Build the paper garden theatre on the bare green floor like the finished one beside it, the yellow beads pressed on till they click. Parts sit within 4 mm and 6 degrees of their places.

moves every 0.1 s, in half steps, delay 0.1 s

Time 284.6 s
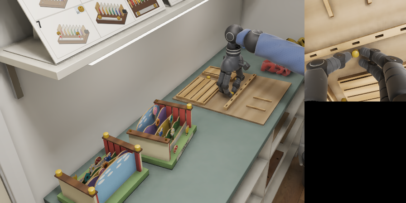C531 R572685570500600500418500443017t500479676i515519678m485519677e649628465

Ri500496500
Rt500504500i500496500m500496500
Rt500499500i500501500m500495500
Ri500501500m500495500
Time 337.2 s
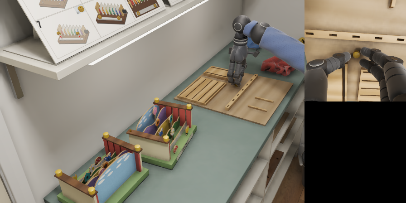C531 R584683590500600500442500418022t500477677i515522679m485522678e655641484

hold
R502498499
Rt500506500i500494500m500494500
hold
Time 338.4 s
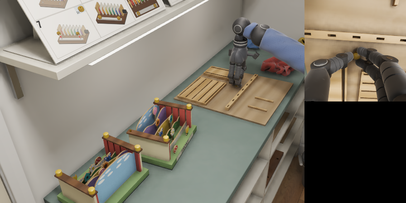C531 R584685590500600500442500418005t500485677i515513679m485511678e655641484

Rt500514494
hold
Ri500490496
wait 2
R502484496
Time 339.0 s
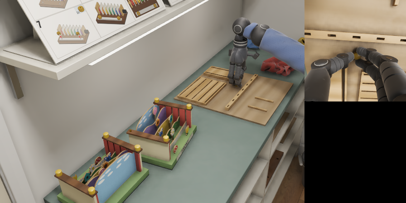C531 R584685590500600500442500418003t500486677i515512679m485511678e655641484

R498468491501500502500
R483458475501500504500
R466458455502500506500
R446460433502498506500
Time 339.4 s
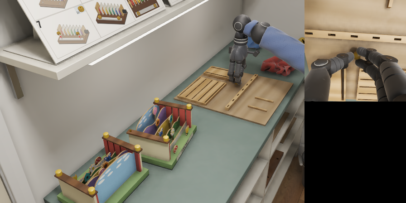C531 R583680588499600500442500418003t500486677i515512679m485511678e653641481

R435460416503498507500
R428460407503498510500
R425458404503498510500
R425456404503498510500
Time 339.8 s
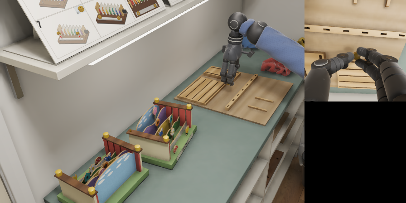C531 R569672572493600503443499418003t500486677i515512679m485511678e650643471

R425456404503498510500
R428454407503498510500
R426454405503496513500
R428454407503496513500
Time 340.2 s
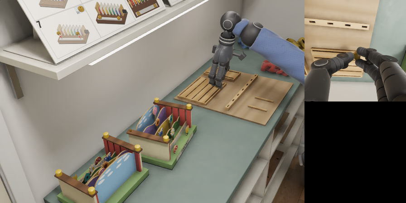C531 R553664552486599506444497417003t500486677i515512679m485511678e648643462

R426456405502498512500
R424458405503498510500
R424464405503498510500
R422468403503498510500
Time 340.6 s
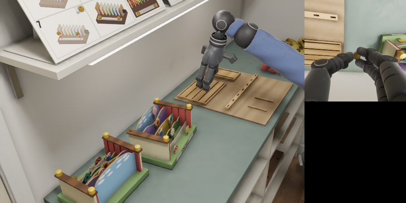C531 R537655533479597509446496416003t500486677i515512679m485511678e646643456

R422468403502498512500
R425462404503498513500
R430454403504496512500
R431448401504496512500
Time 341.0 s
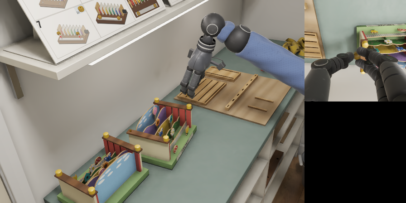C531 R520649513472595511448495415003t500486677i515512679m485511678e644643456

R431452404504498512500
R423472408502498509500
R419496411499498506500
R413524421496496501500
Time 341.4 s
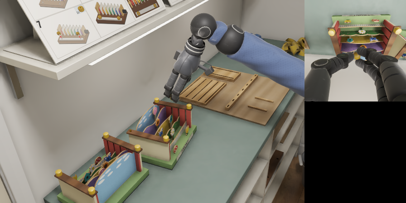C531 R504641493466593515449495414003t500486677i515512679m485511678e639640460

R411546431493496495500
R408558443491496492500
R412558455490498488500
R421544471491496482500
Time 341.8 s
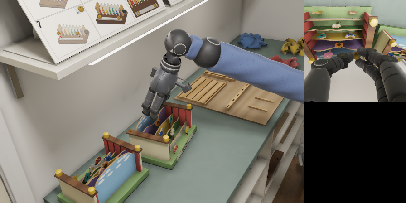C531 R485650478469594511451494413003t500486677i515512679m485511678e627634460

R432522485492496478500
R438500499493496475500
R446484510493494472500
R458476515493494475500
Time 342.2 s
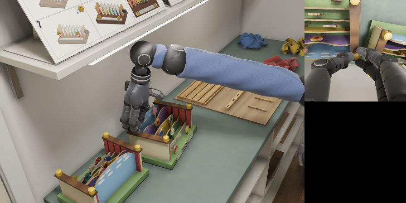C531 R469656475487599504452497412003t500486677i515512679m485511678e601617457

R473480514497496480500
R488496510498498488500
R495508507499498493500
hold
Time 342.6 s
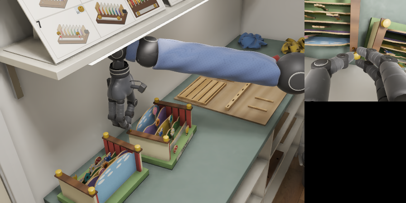C531 R463655478500600501455500411003t500486677i515512679m485511678e591607459

R502500499
hold
hold
hold
hold
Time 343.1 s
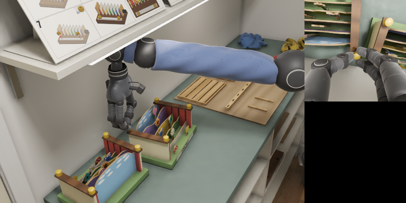C531 R463656478501600501455501411003t500486677i515512679m485511678e591607459

R511496501i500489495
R520498502
R521498501
R517496499
R510498500
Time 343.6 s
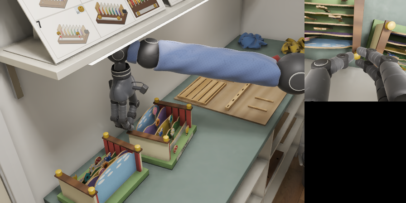C531 R466656478500600501455501411003t500486677i515512678m485511678e593610459

R506502498
R502502499
R503504497
R503502500
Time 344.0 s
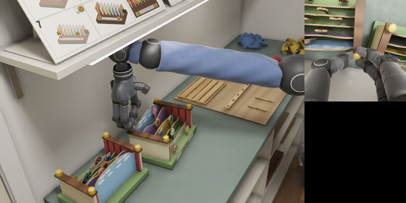C531 R467657478501600501455501411003t500486677i515512678m485511678e594610459

R504502499
R504502499
R503504497
hold
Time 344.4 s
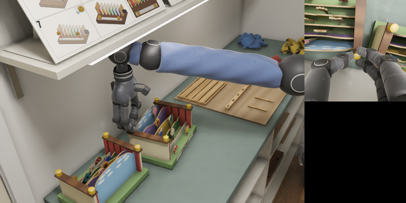C531 R467658479501600501455501411003t500486677i515512678m485511678e594611459

hold
hold
R502498499
R503502497
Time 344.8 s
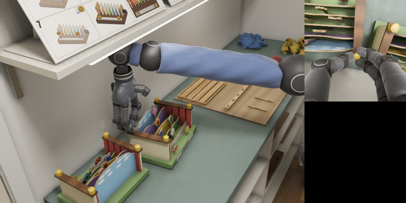C531 R467659479501600501455501411003t500486677i515512678m485511678e594611459

R503506497
R504510499
R504514499
R504518499
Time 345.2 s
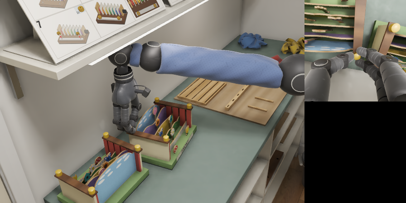C531 R467660479500600501455501411002t500486676i515512678m485510678e594611459

R506520498
R506524498
hold
hold
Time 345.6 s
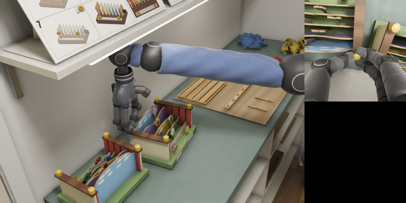C531 R467660478500600500455500411002t500486676i515511677m485510677e594610459

R504518499
R504510499
R504504499
R504498499i500491497m500493497
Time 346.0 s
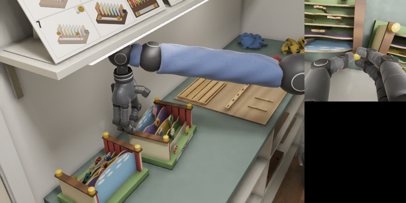C531 R467660478500600500455500411002t500486676i515512677m485510677e594610459

R506496498t500508496i500495498m500497498
Rt500499499i500502500m500504500
Rt500494500i500507500m500509501
R503498497t500493501i500507501m500509501
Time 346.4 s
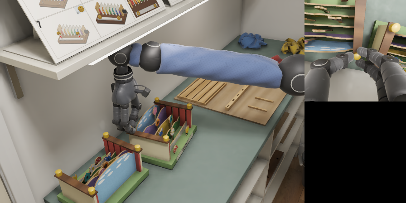C531 R467660479501600501455501411005t500485676i515514678m485512677e594611459

Rt500493501i500507501m500509501
Rt500497501i500505501
Rt500499500
hold
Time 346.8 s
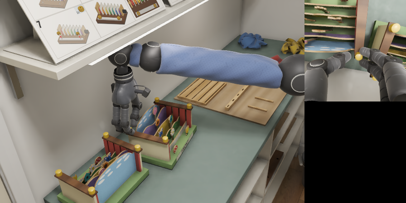C531 R467660478501600501455501411019t500478677i515520678m485521678e594611459

hold
R503484497
R503474497
R502472496i500499500m500499500
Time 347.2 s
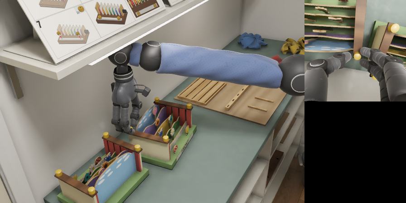C531 R467658478501600501455501411020t500479677i515521678m485522678e594611459

R502480493m500498500
hold
hold
Rt500504500i500495500m500496500
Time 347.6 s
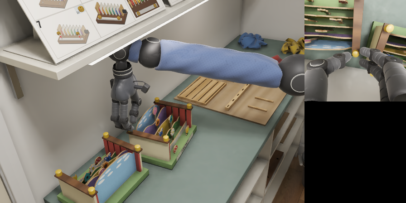C531 R467655478501600501455501411019t500479677i515520678m485520678e594610458

Rt500505500m500495500
Rt500505500i500495500
Rt500505500i500494500m500495500
Rt500505500i500494500m500495500
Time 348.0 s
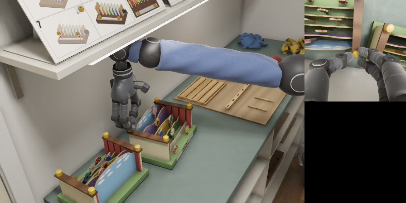C531 R467655478501600501455501411008t500484677i515515678m485515678e594610458

Rt500505500i500494500m500495500
Rt500505500i500494500m500495500
Rt500504500m500495500
Rt500504499i500496499m500497499
